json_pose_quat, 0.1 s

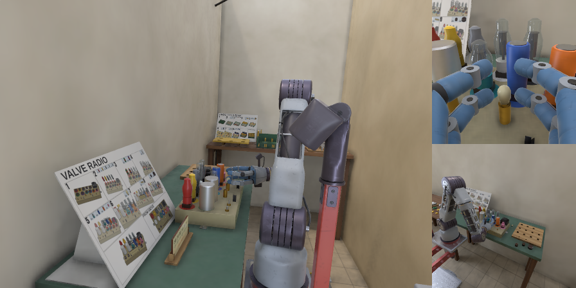R 513 -331 95, 96 26 -5, 26 -97 0, 22, tips 18 -19 147, 18 19 147, -18 20 147, -18 -20 147. Base. Camera 406 777 426, 15 -97 -18, -99 -16 4
{"arm": {"position": [0.513, -0.331, 0.095], "rotation": [0.091, -0.719, -0.094, -0.683], "gripper": 0.022, "thumb": [0.018, -0.019, 0.147], "index": [0.018, 0.019, 0.147], "middle": [-0.018, 0.020, 0.147], "ring": [-0.018, -0.020, 0.147]}, "base": [0.000, 0.000, 0.000]}

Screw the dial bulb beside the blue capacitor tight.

{"arm": {"position": [0.511, -0.334, 0.093], "rotation": [0.084, -0.772, -0.136, -0.615]}}
